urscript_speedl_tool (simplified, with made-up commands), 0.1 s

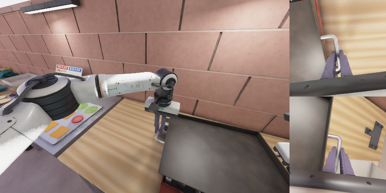R 503 379 140, 47 88 10, 85 -42 -32, 12. L 67 380 305, -1 100 0, -93 -1 36, 12. Base. Camera 1379, 0 53 85, 100 0 0

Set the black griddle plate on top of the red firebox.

right: speedl(in_tool([0.002, -0.005, 0.002, 0.00, 0.00, 0.00]), a=5)
right: rq_move(255)
left: speedl(in_tool([0.003, 0.006, 0.000, 0.00, 0.00, 0.00]), a=5)
left: rq_move(255)
set_base([0.000, 0.000, -0.17])
